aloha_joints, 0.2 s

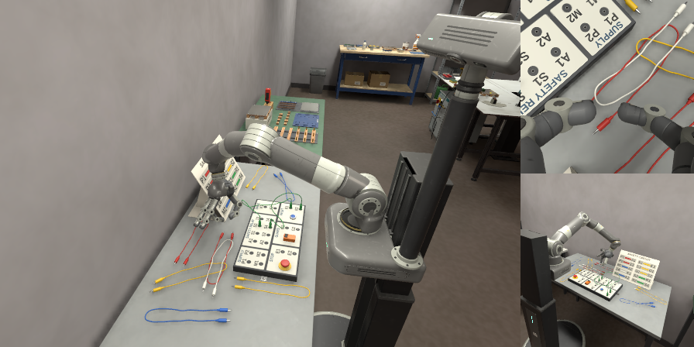R joints -7 60 -46 86 -97 -102 115, 563 -134 985, -25 41 -88, 76 65 8, 22, tips 0 -24 158, 30 122 159, 0 21 160, -30 124 157. Torso joints 874. Base. Camera 303 886 1844, 10 -85 -51, -99 -13 2
[-0.115, 1.054, -0.811, 1.502, -1.692, -1.775, 2.003, 0.15, 0.000, -0.024, 0.158, 0.030, 0.122, 0.159, 0.000, 0.021, 0.160, -0.030, 0.124, 0.157, 0.874, 0.000, 0.000, 0.000]

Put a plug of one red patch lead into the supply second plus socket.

[-0.062, 1.072, -0.732, 1.436, -1.618, -1.804, 2.179, 0.15, 0.000, -0.024, 0.158, 0.030, 0.126, 0.156, 0.000, 0.021, 0.160, -0.030, 0.125, 0.157, 0.874, 0.000, 0.000, 0.000]
